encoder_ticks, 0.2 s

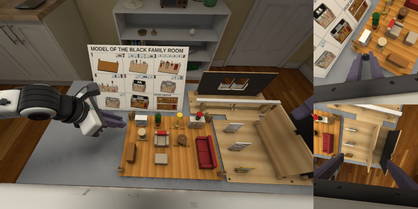R joints -6 98 25 118 -74 103 -151, 330 -410 288, 0 0 -100, 5 -100 0, 128. L joints 87 67 -108 136 63 -48 23, 380 149 116, 30 -40 -87, -80 -60 0, 20. Torso joints 383. Base. Head 2 54. Camera 143 3 562, 59 2 -81, 3 -100 0
1980,3158,2332,3391,1206,3220,330,128,3043,2813,818,3592,2762,1497,2311,20,383,0,0,2048,2070,2663

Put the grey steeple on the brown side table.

1979,3154,2331,3392,1203,3220,329,128,3034,2676,828,3576,2740,1481,2362,16,385,0,0,2048,2070,2663
